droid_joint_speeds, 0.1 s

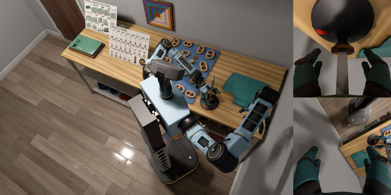R joints 15 134 11 108 -40 99 111, 332 -342 491, 0 0 -100, 0 100 0, 112, tips 19 -66 131, 19 66 131, -19 66 131, -19 -66 131. L joints 78 46 -116 111 -114 17 92, 425 22 82, 22 -67 -71, 95 30 0, 102, tips 19 59 132, 19 -59 132, -19 -61 132, -19 60 132. Torso joints 759. Base. Camera -192 -544 1504, 13 51 -85, 86 -48 -16

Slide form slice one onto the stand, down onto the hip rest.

[0.01, 0.00, 0.00, 0.01, 0.00, 0.00, 0.00, 0.00, 0.000, 0.000, 0.000, 0.000, 0.000, 0.000, 0.000, 0.000, 0.000, 0.000, 0.000, 0.000, 0.50, 0.75, -0.42, 0.45, 0.94, -0.07, -1.04, 0.17, 0.000, 0.000, 0.000, 0.000, -0.017, 0.000, 0.000, 0.025, 0.001, 0.000, -0.030, 0.001, 0.000, 0.000, 0.000, 0.00]
